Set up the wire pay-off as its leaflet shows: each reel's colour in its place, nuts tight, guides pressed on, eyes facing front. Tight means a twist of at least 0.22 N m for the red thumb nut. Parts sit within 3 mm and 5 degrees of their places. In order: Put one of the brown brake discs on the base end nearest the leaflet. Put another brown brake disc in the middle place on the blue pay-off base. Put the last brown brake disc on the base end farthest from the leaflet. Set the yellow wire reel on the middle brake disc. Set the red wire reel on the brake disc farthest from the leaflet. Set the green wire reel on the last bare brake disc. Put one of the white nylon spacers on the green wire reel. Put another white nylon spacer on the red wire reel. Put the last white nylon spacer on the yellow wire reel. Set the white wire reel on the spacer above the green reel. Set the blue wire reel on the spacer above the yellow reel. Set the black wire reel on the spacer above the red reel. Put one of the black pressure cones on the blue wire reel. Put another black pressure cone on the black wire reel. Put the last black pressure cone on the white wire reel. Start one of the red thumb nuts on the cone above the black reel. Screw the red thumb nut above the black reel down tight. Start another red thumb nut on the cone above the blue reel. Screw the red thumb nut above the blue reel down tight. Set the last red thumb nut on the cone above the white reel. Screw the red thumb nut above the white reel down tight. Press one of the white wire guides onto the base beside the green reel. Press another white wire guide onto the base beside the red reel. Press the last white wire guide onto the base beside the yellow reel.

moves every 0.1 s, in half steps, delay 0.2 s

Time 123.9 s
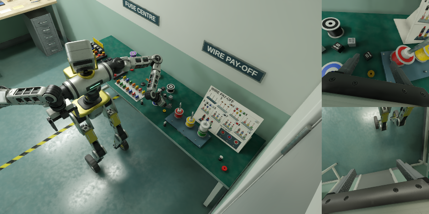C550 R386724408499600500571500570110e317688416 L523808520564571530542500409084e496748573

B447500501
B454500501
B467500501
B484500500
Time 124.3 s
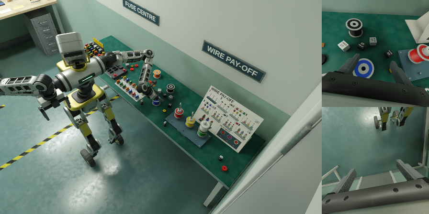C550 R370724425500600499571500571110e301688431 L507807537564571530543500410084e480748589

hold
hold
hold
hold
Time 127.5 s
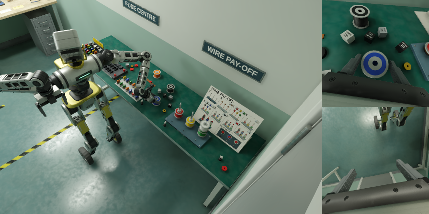C550 R368724427500600500571500571110e298688434 L505821538564571530542500409069e478753587

hold
hold
hold
L504474494500502500492
L513446487500504500500
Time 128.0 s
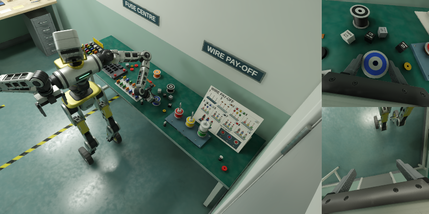C550 R368724427500600500571500571110e298688434 L505821538564571530542500409068e478753587

L532428466500510500500
L547424449500516500500
L558424437500518500500
L558424435500520498500
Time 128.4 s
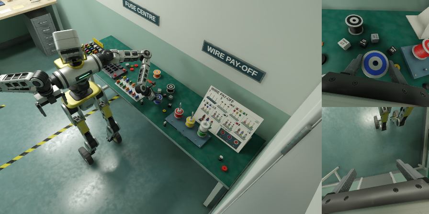C550 R368724427500600500571500571110e298688434 L513806530566571524534501406068e479749587

L558426434500522498500e516476469
L560426434498520500500
L560426434498520500500
L558426435500520498500
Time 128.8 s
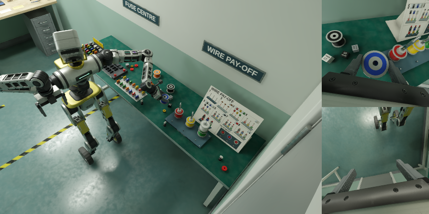C550 R368724427500600500571500571110e299688434 L524792517569571515521500402068e482745580

L556426435500520498500
L558428435500520500500
L564434434500522500500
L570442432498524498500
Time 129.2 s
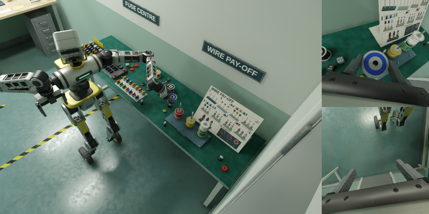C550 R368724427500600500571500571110e299688434 L537776503570571505507501400068e485741571

L578460433498524498500
L584478435500526498500
L590502439500526500500
L589520447500524500500
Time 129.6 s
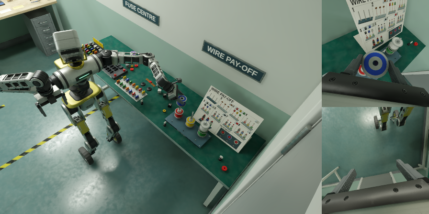C550 R368724427500600499571501571110e299688434 L556767487570571491486500401068e486739558

L573528460500518498500
L550526473498512498500
L525514488498506498500
L508506499
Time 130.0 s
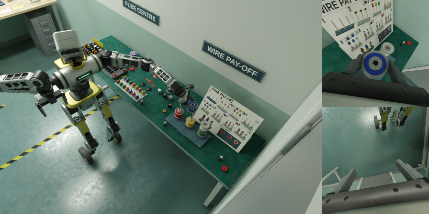C550 R368724427500600500571500571110e299688434 L569772479568571483475500403068e485739544

hold
hold
hold
hold
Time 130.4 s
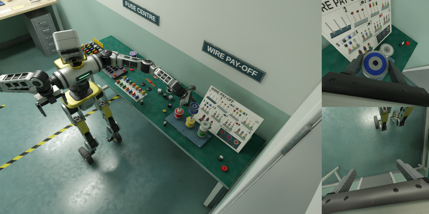C550 R368724427500600500571500571110e299688434 L570773479568571482475500403068e484740543

L498516500
L498532500502500500500
L500544500
L500548500
L500566500
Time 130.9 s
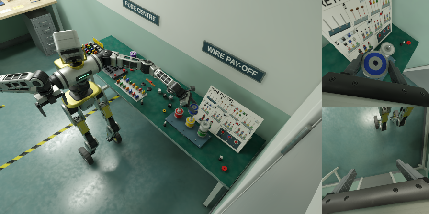C550 R368724427500600500571500571110e299688434 L570777479568571483475501403068e484742543

L500578500
L498568500
L498548500500502500512
L498522500
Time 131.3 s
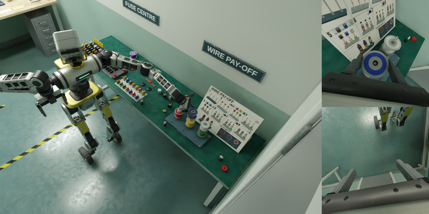C550 R368724427500600500571500571110e299688434 L570792479568571483475501403068e483749542

hold
hold
hold
hold
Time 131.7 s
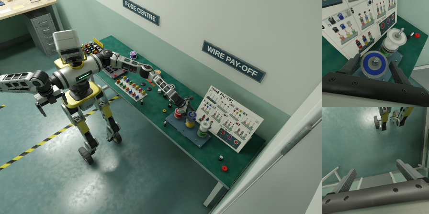C550 R368724427500600500571500571110e299688434 L569796479568571482474501404080e483750541

hold
L492474503498498500500
L477446509498498502504
L454430523e516466571
L436434538502500504500
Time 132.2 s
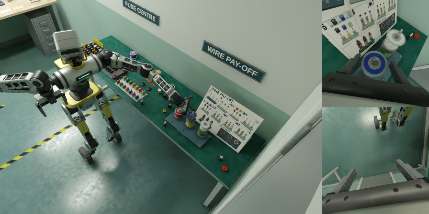C550 R368724427500600500571500571110e299688434 L567791480568571482475500403084e484748546

L426446558502500506500
L425460571502500506500
L435480586502500506500
L446500595501500508500
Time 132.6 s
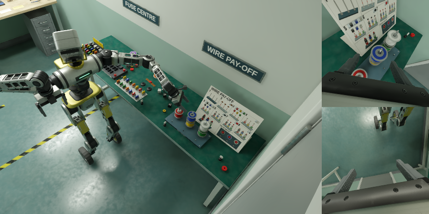C550 R368724427500600500571500571110e298688434 L553779491566573483475500403084e485742566

L462524600501500508500
L472540602502500506500
L480548603502500506500
L484550601
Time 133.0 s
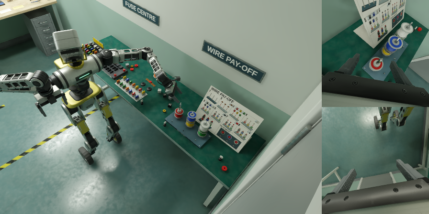C550 R368724427500600500571500571110e298688434 L544782512563576483475500403084e480741588

L486550599502500504500
L486552599502500506500
L486552599502500506500
L484552599502500504500
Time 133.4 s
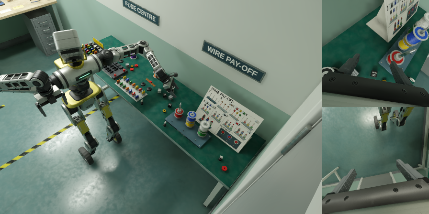C550 R368724427500600500571500571110e298688434 L541793534560578484475500403084e471738604

L484550599502500504500
L486550599502500504500
L486552599502500506500
L486550595e468486526
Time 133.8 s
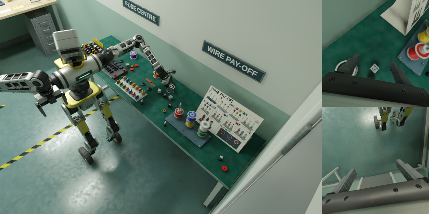C550 R368724427500600500571500571110e298688434 L538804555558580485475500403084e461733614

L489538577500500504500
L493526556
L494516532
hold
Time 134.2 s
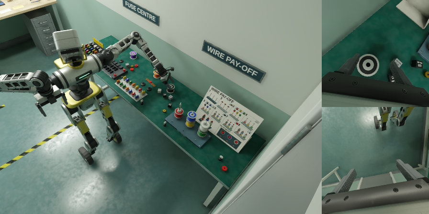C550 R368724427500600500571500571110e298688434 L535813572556582485474499403084e456730618

hold
hold
L502516498502500500500
L504532500
L502540500
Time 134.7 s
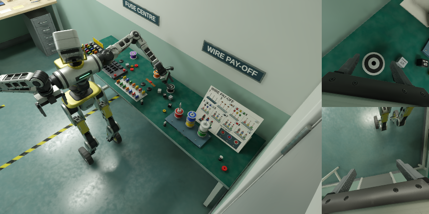C550 R368724427500600500571500571110e298688434 L535814574555582485474500403084e456730618

L500534500
L500520500
L500506500
hold
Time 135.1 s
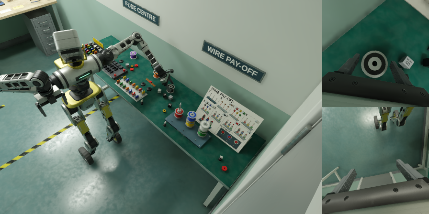C550 R368724427500600500571500571110e298688434 L535821574555582485474500403084e459732616

L500500500502500500492
L500500500
L500500498500500500492
hold
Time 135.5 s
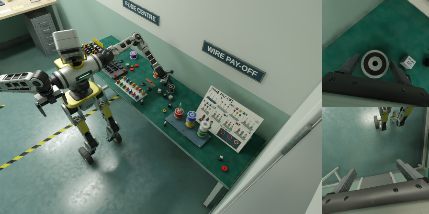C550 R368724427500600500571500571110e298688434 L535821574555582486474501403076e459732616

L500500500500500500492
hold
L500500500500500500492
hold
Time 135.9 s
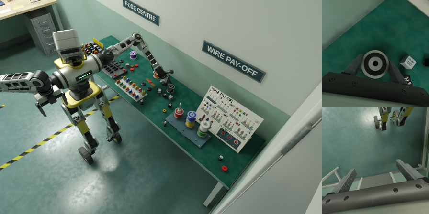C550 R368724427500600500571500571110e298688434 L535821574555582486475501403067e459732616

hold
L500472494
L503442486498500500500
L508420464
L512414443
L514412431
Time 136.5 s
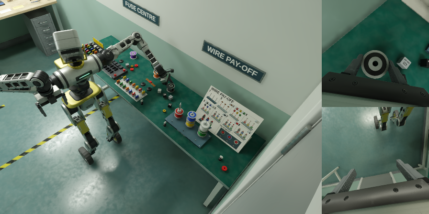C550 R368724427500600500571500571110e298688434 L536814572555582486475500403067e457730617

L514414429
L515416425500500500500
L515418423
L517426419
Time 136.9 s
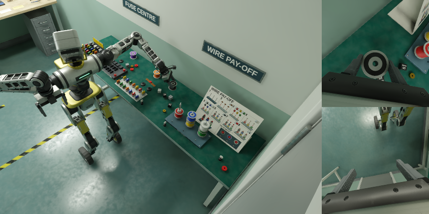C550 R368724427500600500571500571110e298688434 L538795557555582486475500403067e461732615

L517434413
L520442405
L520452401
L520464397e553514417
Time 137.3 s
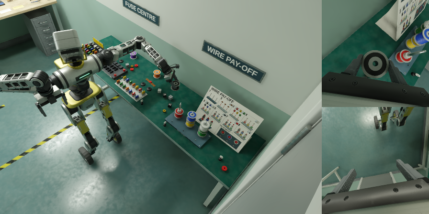C550 R368724427500600500571501571110e298688434 L542780539555582486475500403067e471737603

L521474395e548508411
L521484393e542508404
L521494395e534506404
L515500415
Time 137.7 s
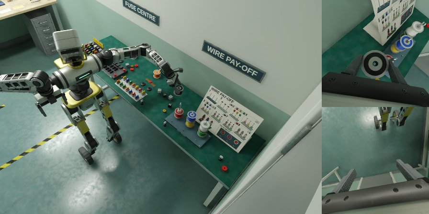C550 R368724427500600499571501571110e298687434 L546773516555582486475500403067e482740583

L510500438
L506500470
hold
L500500500
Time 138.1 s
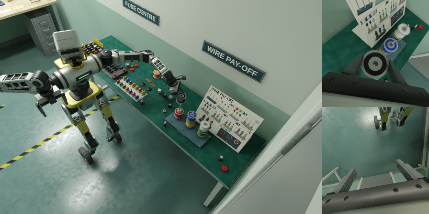C550 R368724427500600500571500571110e298688434 L549773500555582486475500403067e485740570

hold
L498502500
L498514500
L498530500
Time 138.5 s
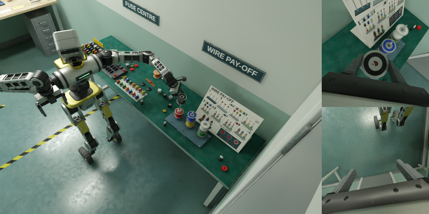C550 R368724427500600500571500571110e298688434 L549773499555582486475500403067e485740570

L498542500
L498550500
L500566502
L500578500
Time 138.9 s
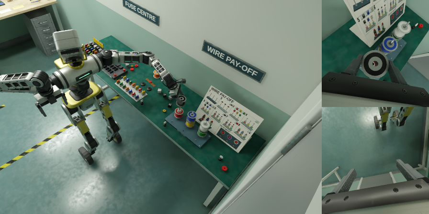C550 R368724427500600500571500571110e298688434 L549780499555582485475500403067e485743571

L500570498
L500548500500500498513
L500524500
L500508500500500500500
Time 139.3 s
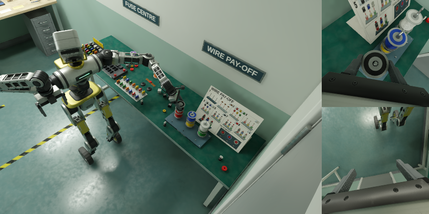C550 R368724427500600500571500571110e298688434 L549795500555582486475500403067e484748571

hold
hold
hold
hold
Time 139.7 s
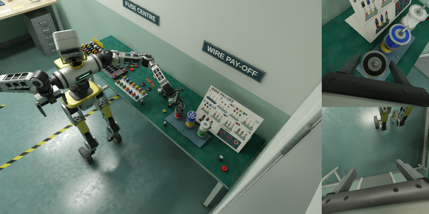C550 R368724427500600500571500571110e298688434 L549797499556582485475500403080e484749571

L490474505
L475452516500502500492
L455458543498510498500
L440484568498516496492
L431500584498518496492
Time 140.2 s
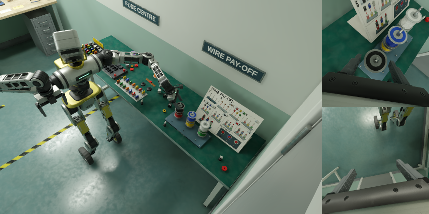C550 R368724427500600500571500571110e298688434 L544790504556581483472500404072e483746578

L429502584498520496492
L429502584498520496500
L429504584500520498500
L429504586498520498500
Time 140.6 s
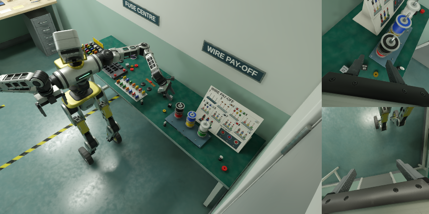C550 R368724427500600500571500571110e299688434 L527790524556578473457500410060e472739602

L429504586498520498500e409444580
L429502584498520496500e399444572
L429504582496520496500
L429510584498520498500
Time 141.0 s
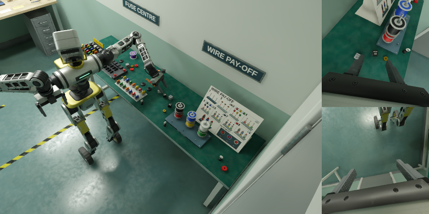C550 R368724427500600500571500571110e298687434 L512790542554576464444500417060e453727620

L429516584498520498500
L431524582496518498500
L433532580496518498500
L435540576498518496500
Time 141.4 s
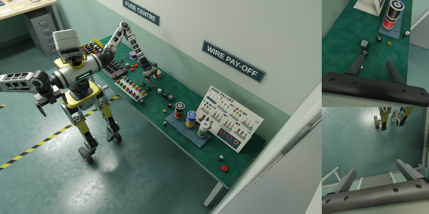C550 R368724427500600500571500571110e298687434 L499793558550575456435500424060e431713627

L439548572498518496500
L440558568496516498500
L442566566496516498500
L446572563496516498500e519532509
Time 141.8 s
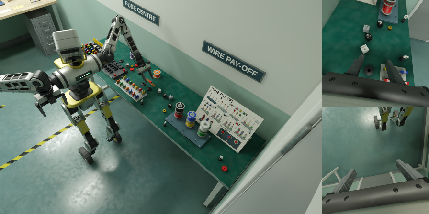C550 R368724427500600500571500571110e298687434 L484805576545572448425500434060e429702623

L450572557498514500500
L461562544498510500500
L472546530500508500500
L485524515500504500500
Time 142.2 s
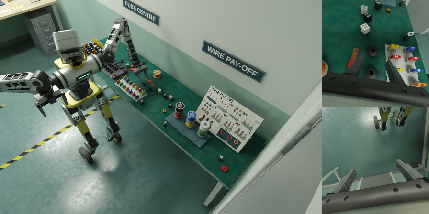C550 R368724427500600500571500571110e298688434 L475818587542571443419500441060e433710625

L496508506
hold
hold
L502514500
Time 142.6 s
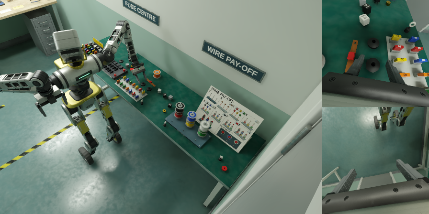C550 R368724427500600500571500571110e298688434 L473821589541571442418500442060e434712626

L502528502
L502534502
L502528500
L500516500
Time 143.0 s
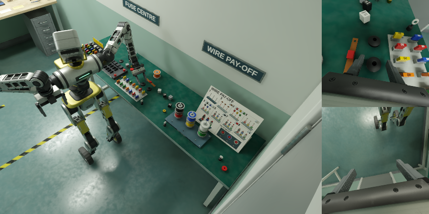C550 R368724427500600500571500571110e298688434 L473826589541571442418500442060e437717626

L500506500
hold
L500500500500500500460
L500500500500500500460
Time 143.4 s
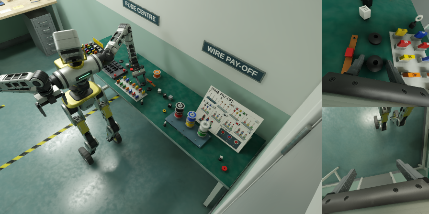C550 R368724427500600500571500571110e298688434 L474828589541571442418500442060e438719626

L500500500500500500460
L500500500500500500490
L500500500500500500490
L500500500500500500490
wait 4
L504474496e482478501
L511446487500498498500e474456496
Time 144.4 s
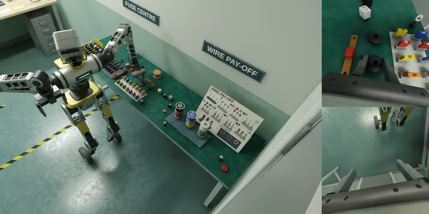C550 R368724427500600500571500571110e298688434 L474828589541571442418500442042e438719626

L530434466502494498500e474450492
L548434445500490500500e478460493
L558434435500488500500
L560436434500488500500
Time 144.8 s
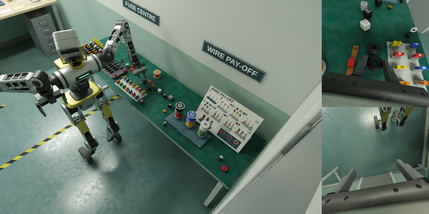C550 R368724427500600500571500571110e298688434 L480816582543571444421501439042e432710625

L558438434498488500500
L558438434498486500500
L560436432500486500500
L560436434500488498500e497554520
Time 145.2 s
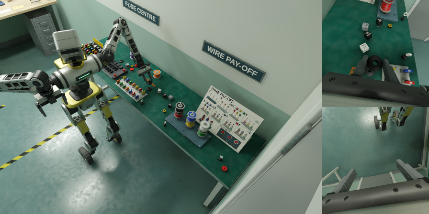C550 R368724427500600500571501571110e298688434 L492802568548571449427500432042e429709626

L558436435500488498500e521552509
L560438436500488500500e542546501
L560440432500488500500
L562446430500486500500
